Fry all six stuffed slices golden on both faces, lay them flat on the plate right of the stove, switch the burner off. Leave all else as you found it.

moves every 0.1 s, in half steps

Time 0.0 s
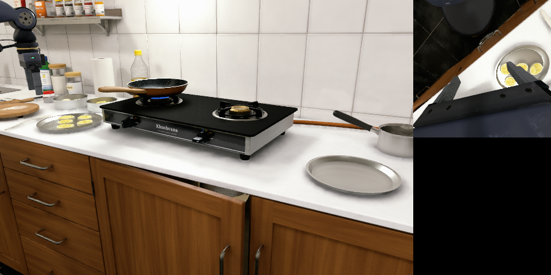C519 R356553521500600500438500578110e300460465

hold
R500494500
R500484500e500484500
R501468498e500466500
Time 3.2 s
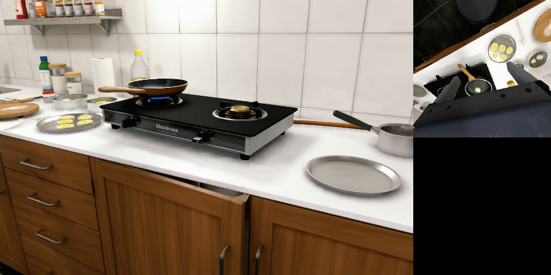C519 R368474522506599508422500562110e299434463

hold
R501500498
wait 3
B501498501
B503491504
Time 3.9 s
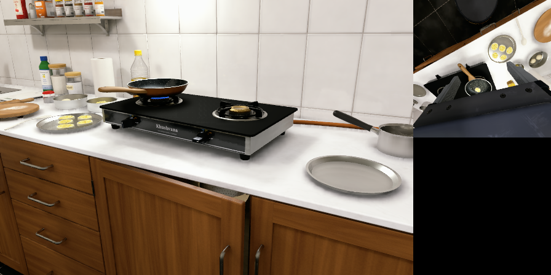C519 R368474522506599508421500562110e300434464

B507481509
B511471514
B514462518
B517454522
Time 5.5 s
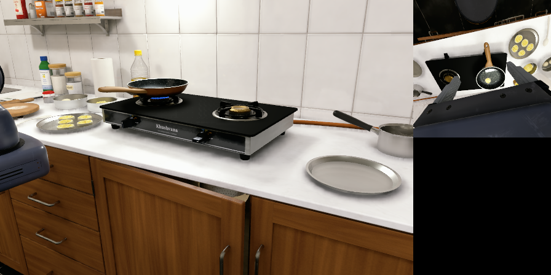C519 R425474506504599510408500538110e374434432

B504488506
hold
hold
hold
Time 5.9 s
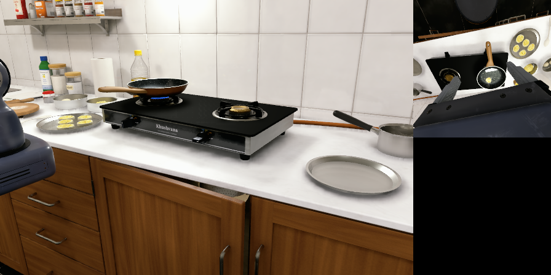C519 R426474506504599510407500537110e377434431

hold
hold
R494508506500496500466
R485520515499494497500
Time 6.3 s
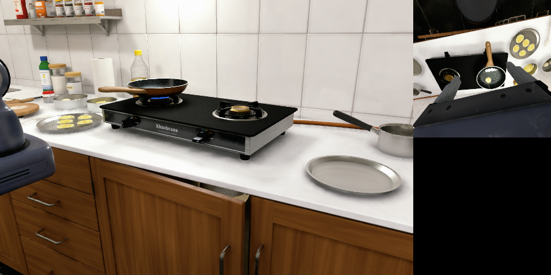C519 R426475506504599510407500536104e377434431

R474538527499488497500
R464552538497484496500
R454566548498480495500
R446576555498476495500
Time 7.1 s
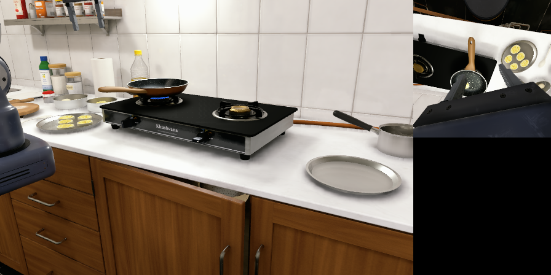C519 R405505528509599506400509505076e378435442

R443580560496474495500
R443582560494474494500
R441582559493474496500
R443580560494474499500
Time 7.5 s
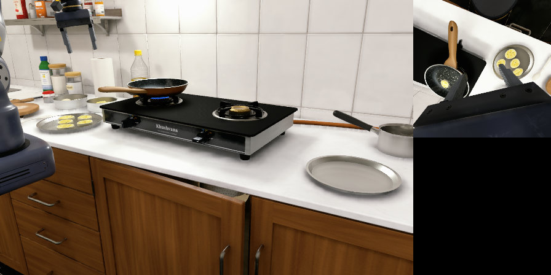C519 R392523542512599503402512484076e377440458

R443580560494474499500
R443580560494474499500
R443580560494474499500
R443580560493474501500
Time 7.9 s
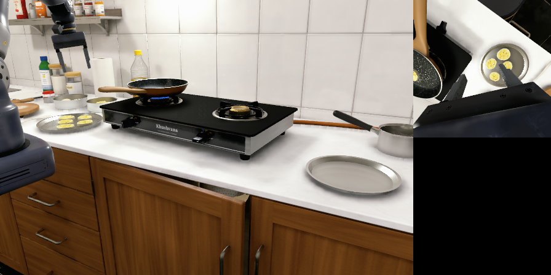C519 R379542555513599500407512464076e373449477

R441580559493472501500
R441580559493474501500
R443580560492474502500
R446578559492474502500
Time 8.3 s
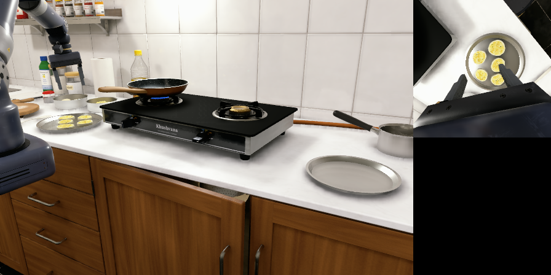C519 R366560569513599495417508445076e367464495

R444580558494474503500
R442578558494474503500
R449568552494476503500
R460556542495482504500
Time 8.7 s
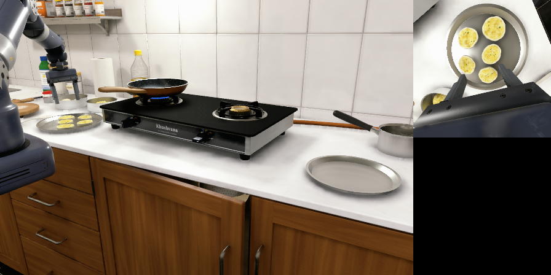C519 R353577582512599491429503430076e360487508

R472538528497488505500
R482524517498492504500
R492510507
R497502501
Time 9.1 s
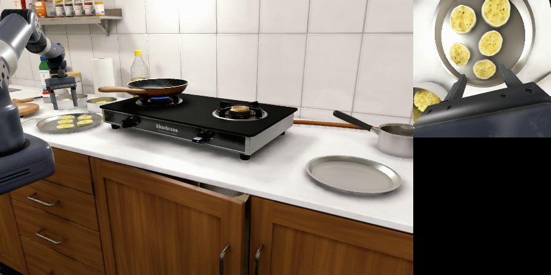C519 R349584586510599490434499425076e358498512

hold
hold
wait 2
R502496496
hold
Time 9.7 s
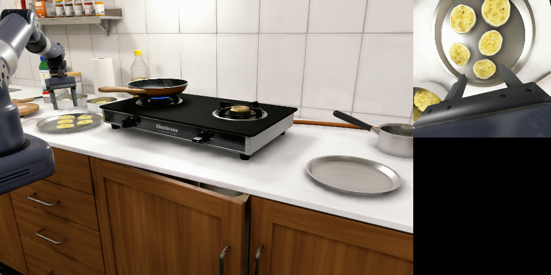C519 R349584586510599490433499425076e358498512

R502496496
hold
hold
hold
R499506497
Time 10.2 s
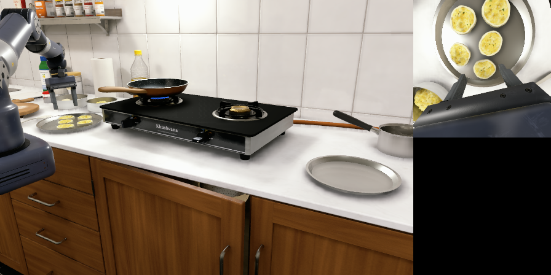C519 R349584586510599490433499425076e358498512

R496516498
R495530497
R495538497
R496542498
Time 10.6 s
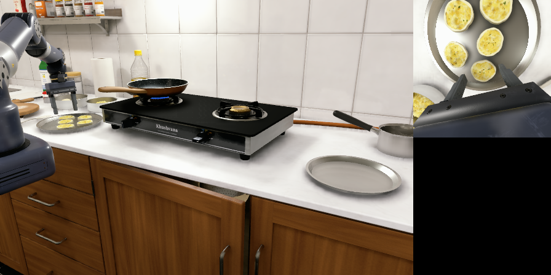C519 R348590586510599490433499425076e357501513

R498536499
R499526497
R499516497
hold
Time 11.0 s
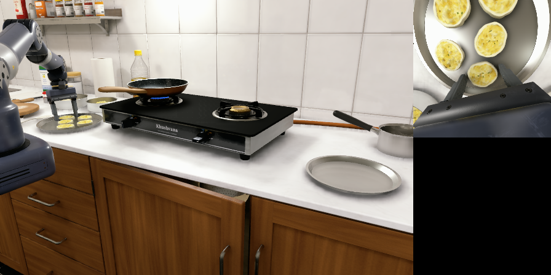C519 R348596586510599490433499425076e357506514

R501500498
R501498498502500501471
hold
hold
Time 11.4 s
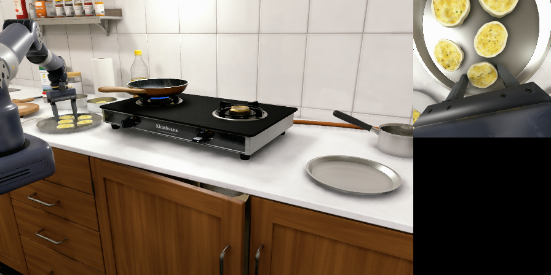C519 R348597586510599491433500425065e357505514

hold
hold
hold
R501498498500500500497
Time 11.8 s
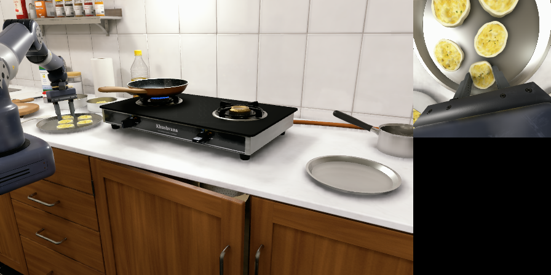C519 R348597586510599491433500425047e357505514

hold
hold
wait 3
R500492496
R502484496
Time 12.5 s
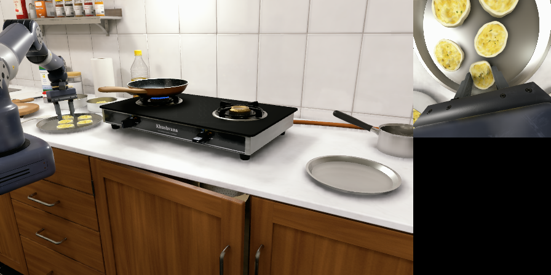C519 R348596586510599491433499425045e357505514

R502472496
R506462497500498500500
R522448493500494500500
R541438488500492500500
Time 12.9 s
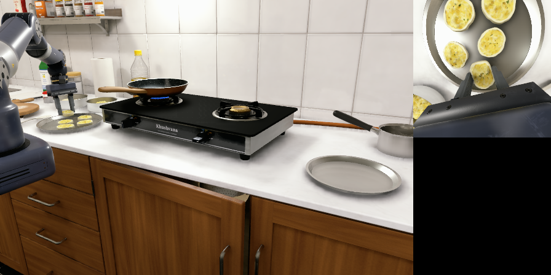C519 R350589586510599491435499424045e358499513

R564430482501486498500
R584432479501482498500
R596434477500480500500
R605434472500478500500
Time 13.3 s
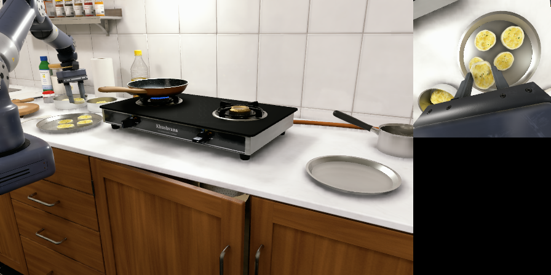C519 R367574582511599493445500416044e367483507

R610432472500476500500
R609434474498476499497
R607436473498476499496
R607434473500476500509
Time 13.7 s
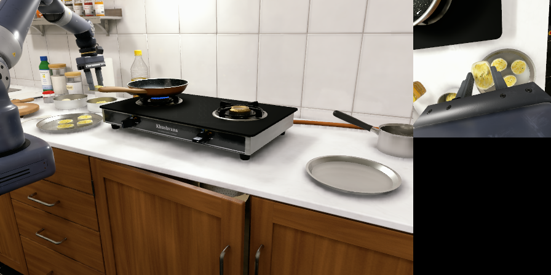C519 R391560577513599494462500408041e379471500

R608438472500478500500
R613446472501476498500
R614460473501476498500
R617474472500476500500
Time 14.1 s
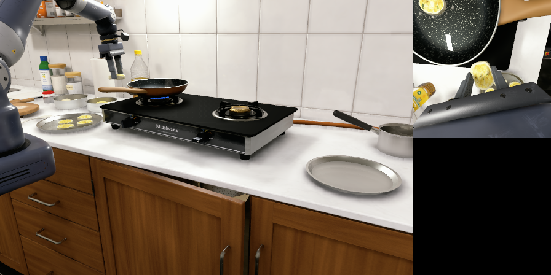C519 R416549571513599497479500402043e390465493

R620490471500474500500
R619500473501474498500
R611508475501476498500
R592510476500480500500
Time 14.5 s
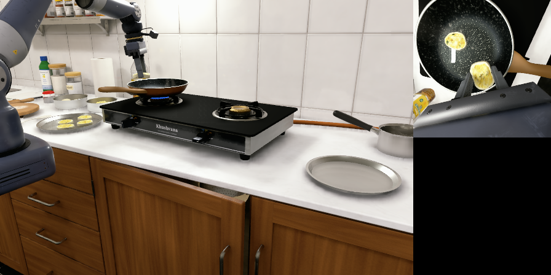C519 R441548566513599500498500400043e401466490

R566506483500484500500
R542504489501490498500
R519502494
hold
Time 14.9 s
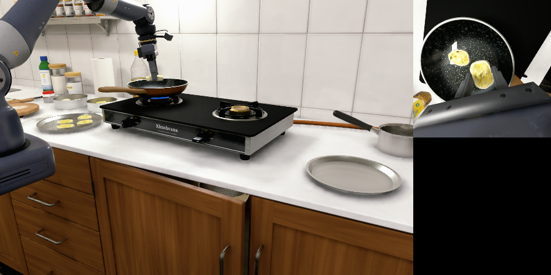C519 R452550564514599501506500400043e406468490

hold
hold
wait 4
R497508496
R497518496
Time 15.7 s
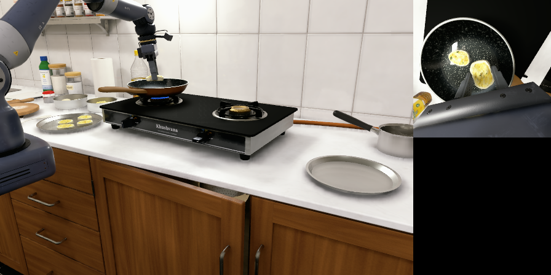C519 R452551564514599501506500400043e406468490

R497532496
R497542496
R497544496
R499540497
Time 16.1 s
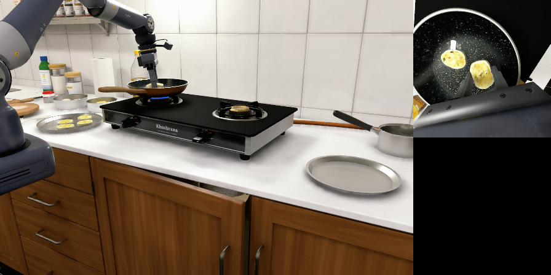C519 R451559563514599501506500400043e407470491

R499528497
R499516497500500500518
R499506497
hold
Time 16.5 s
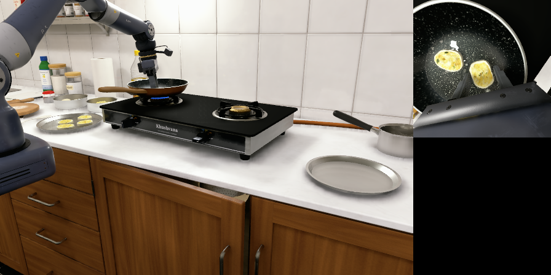C519 R451564563514599501506500400057e407471492

R499500497
hold
hold
hold
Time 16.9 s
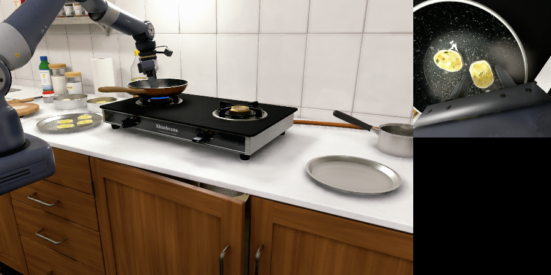C519 R451564563514599501506500400061e407471493

hold
hold
hold
R501498498
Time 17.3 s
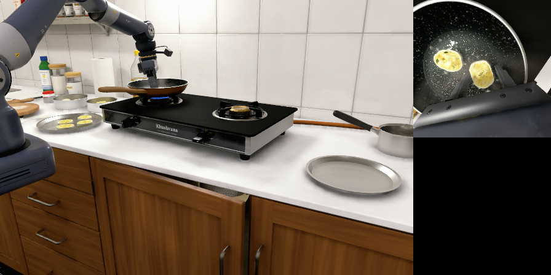C519 R451564563514599501506500400061e407471493

hold
R499492497
R499482497
R494468499500498500500
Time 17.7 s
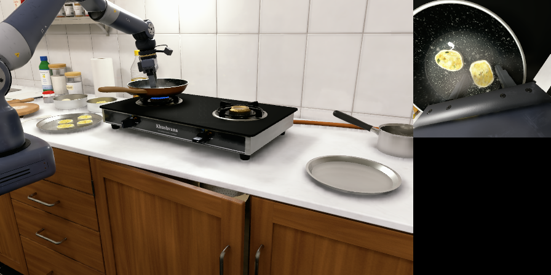C519 R451563563514599501506500400061e407471492

R486458501500496500510
R467454507500492500500
R446454512500488500500
R423462518500486500500
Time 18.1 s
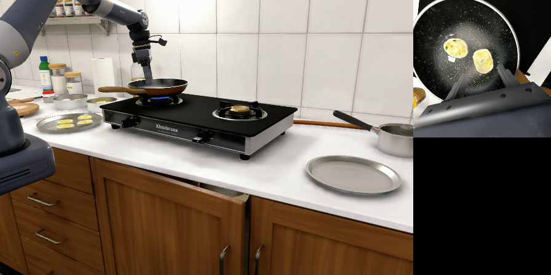C519 R444553565514599501512500401071e403466490

R405476524500482500500
R396492526500478500500
R393504527500476500500
R393518527502478501500
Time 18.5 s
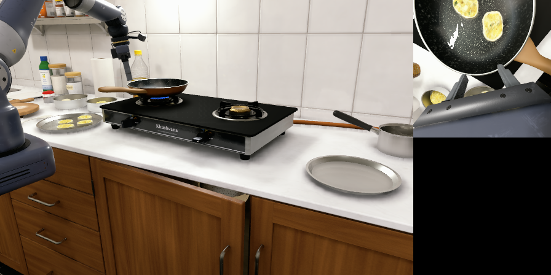C519 R421551571514599503527499404071e392463492

R398534525502480501500
R404548523500480500500
R407558525499480502500
R410564524499480502500
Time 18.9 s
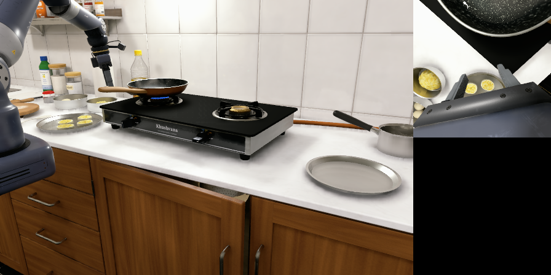C519 R399561578513599505542499409071e383467497

R411566523502480501500
R409566522502482501500
R409566522502482501500
R421558521502482501500
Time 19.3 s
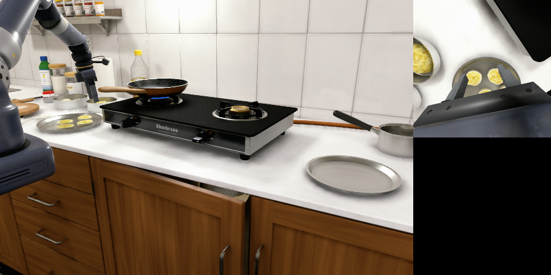C519 R379576583512599507555500416071e373476504

R432548518500484500500
R449536511500490500500
R467524507502494501500
R485510503502496501500
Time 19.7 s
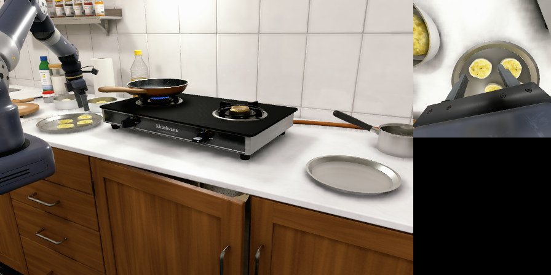C519 R367585586511599508562500421071e367483508

R496502498
hold
hold
hold
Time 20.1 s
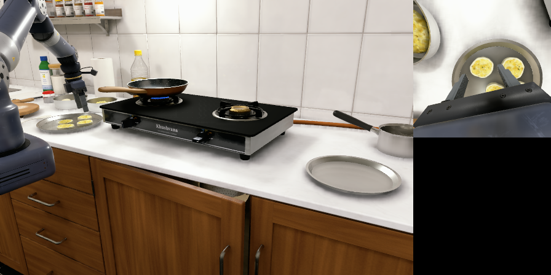C519 R367586586511599509562500422071e367484508

hold
hold
hold
hold
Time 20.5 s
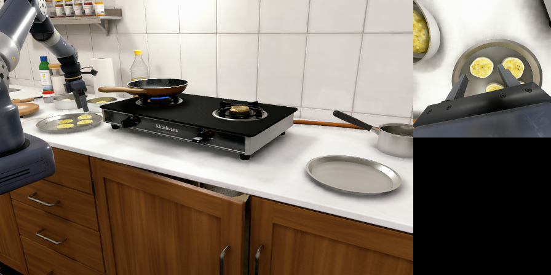C519 R367586586511599509562500422071e367484508

hold
hold
hold
R503504499500500500505
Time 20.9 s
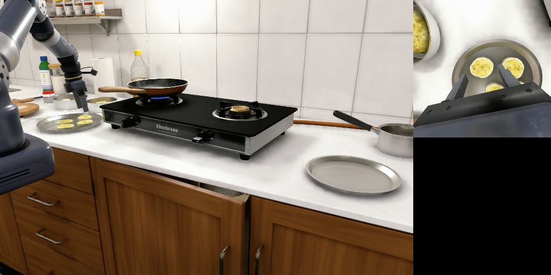C519 R367586586511599509562500422071e367484508

R503512499
R502524501
R504530502
R502534501
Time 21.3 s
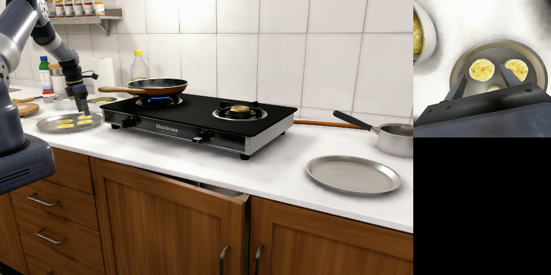C519 R367591587511599508562500422076e367487510

R502530501
R501522498
R501514498
hold
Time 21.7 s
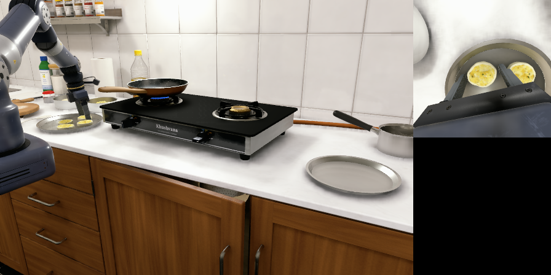C519 R368597587511599508562500422076e367491511

hold
R499498497500500500471
hold
hold
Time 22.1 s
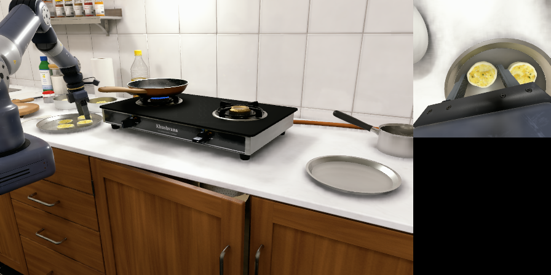C519 R367597587511599508562500422065e367491511

hold
hold
hold
hold
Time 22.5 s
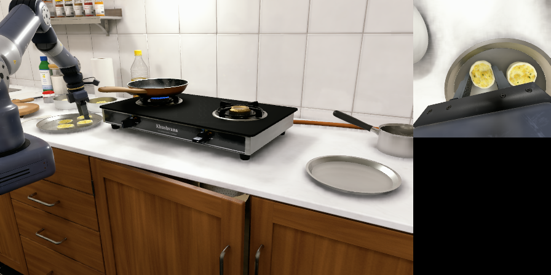C519 R367597587511599508562500422047e367491511

hold
R502492496
R502486496
R501476498
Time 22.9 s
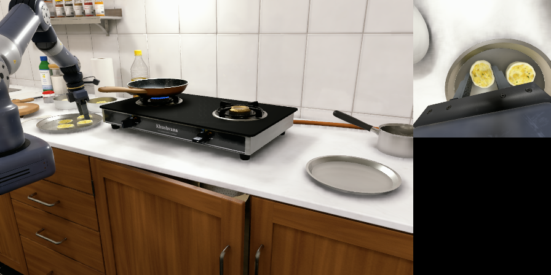C519 R368596587511599508562500422047e367490511

R504466497
R514450496
R526440494
R542428493
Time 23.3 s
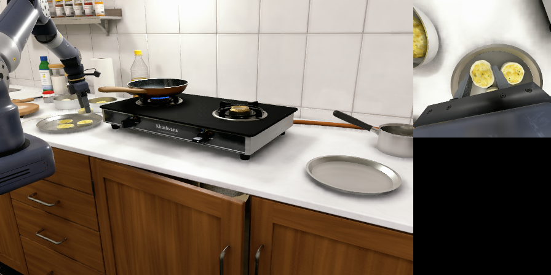C519 R370586587511599508562500422047e369484508

R558424493
R575420490
R584418488
R588418488
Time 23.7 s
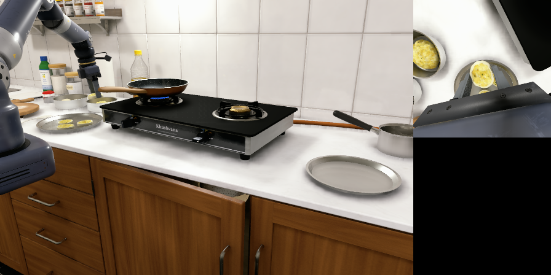C519 R386569586511599508562500422047e377475503

R587420490500500500497
R590424489500500500497
R592430490500500500497
R599446489
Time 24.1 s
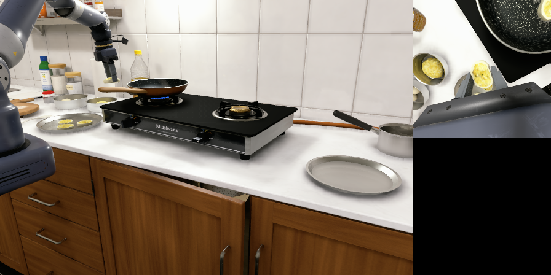C519 R406553584510599508562500422042e386470498

R603462489
R609482488
R609496488501500498500
R599504489
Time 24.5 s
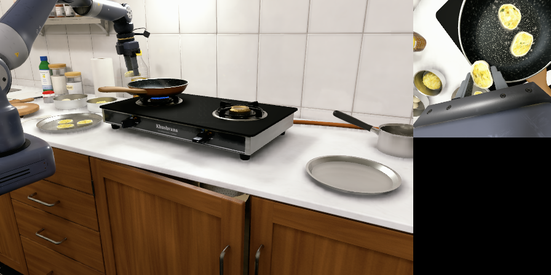C519 R429548582510599508562500422042e397472497

R583508490501500498503
R556506493
R537502495
R518502496500500500497
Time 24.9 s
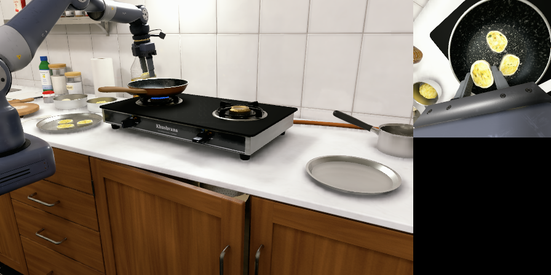C519 R443550581511599508562500422045e404477498

hold
R499498497
hold
hold
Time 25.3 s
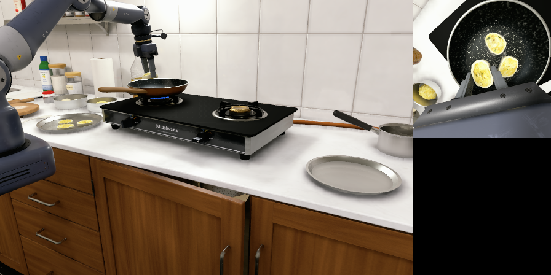C519 R444550581511599508562500422042e405477498

hold
hold
hold
R499498497
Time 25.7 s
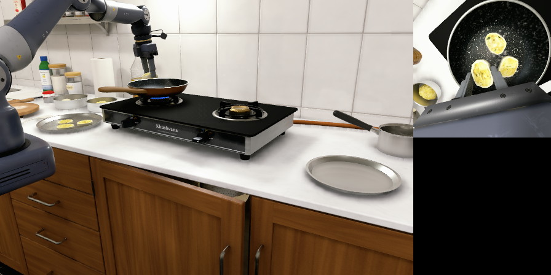C519 R444550581511599508562500422042e404477498

hold
hold
R499506497
R498518499
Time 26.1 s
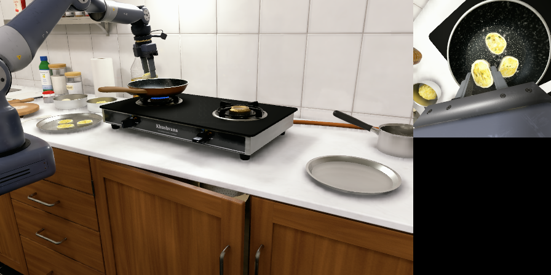C519 R443551581511599508562500422042e404477498

R498532499
R499540497
R499544497
R499540497
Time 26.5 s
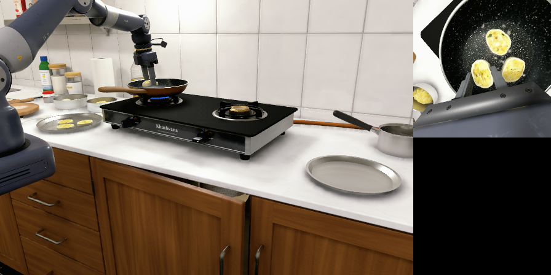C519 R443559581511599508562500422042e405479499

R501528498
R501516498500500500520
hold
R499500497
